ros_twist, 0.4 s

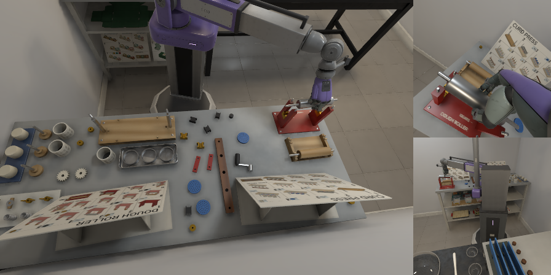R 403 709 1034, -18 4 -98, 95 27 -17, 33, tips 15 22 122, 24 70 123, 8 70 123, -7 29 64, -17 32 56. Base. Camera 992 273 1705, -44 -1 -90, -16 98 7

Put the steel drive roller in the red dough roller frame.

twist: {linear: {x: 0.002, y: -0.007, z: -0.057}, angular: {x: -0.01, y: 0.04, z: -0.04}}
gripper: {position: 0.018}
thumb: {thumb_x: 0.004, thumb_y: 0.002, thumb_z: -0.002}
index: {index_x: 0.000, index_y: 0.000, index_z: 0.000}
middle: {middle_x: 0.000, middle_y: 0.000, middle_z: 0.000}
ring: {ring_x: 0.000, ring_y: 0.000, ring_z: 0.000}
little: {little_x: 0.000, little_y: 0.000, little_z: 0.000}
cmd_vel: {linear: {x: 0.000, y: 0.000}, angular: {z: 0.000}}
